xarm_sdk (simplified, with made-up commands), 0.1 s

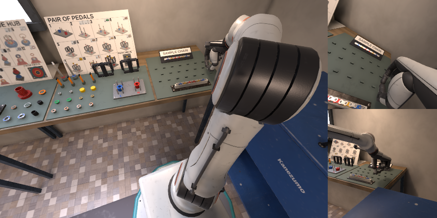R 546 -354 49, 6 2 -100, 95 -29 5, 0, tips 24 55 154, 26 77 156, 9 63 91, -15 60 82, -31 58 75. Base. Camera 12 109 510, 59 -21 -78, -36 -93 -1
arm.set_servo_cartesian([545.7, -354.1, 48.7, 177.1, -2.2, 73.0])
arm.set_gripper_position(0)
arm.move_thumb(24.4, 54.7, 154.3)
arm.move_index(26.2, 77.0, 156.5)
arm.move_middle(9.2, 62.9, 91.3)
arm.move_ring(-14.6, 59.8, 81.8)
arm.move_little(-30.5, 57.9, 74.9)
base.move(0.0, 0.0, 0.0)

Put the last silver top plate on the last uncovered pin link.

arm.set_servo_cartesian([512.1, -328.9, 48.1, 178.1, -3.0, 78.5])
arm.move_thumb(25.4, 58.7, 153.4)
arm.move_index(27.1, 74.0, 155.0)
arm.move_middle(9.2, 62.6, 92.1)
arm.move_ring(-14.9, 60.0, 81.2)
arm.move_little(-29.6, 57.8, 75.3)
base.move(0.0, -0.1, 0.0)
